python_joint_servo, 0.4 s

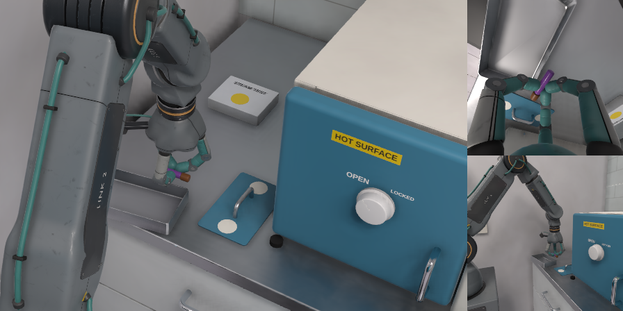R joints -14 30 110 -4 40 -9, 525 131 45, 8 9 -99, 99 12 9, 7, tips 0 -17 133, 7 5 133, -7 5 133. Torso joints 521. Camera -285 -407 930, 67 35 -66, 50 -87 4
arm.servo_j([-0.240, 0.516, 1.920, -0.070, 0.703, -0.155])
arm.gripper.move(0.007)
arm.move_thumb(0.000, -0.017, 0.133)
arm.move_index(0.007, 0.005, 0.133)
arm.move_middle(-0.007, 0.005, 0.133)
torso.move(0.521)

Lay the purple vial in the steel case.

arm.servo_j([-0.372, 0.482, 1.968, -0.205, 0.801, -0.020])
arm.gripper.move(0.000)
arm.move_thumb(0.000, -0.012, 0.130)
arm.move_index(0.002, 0.001, 0.129)
arm.move_middle(-0.002, 0.001, 0.129)
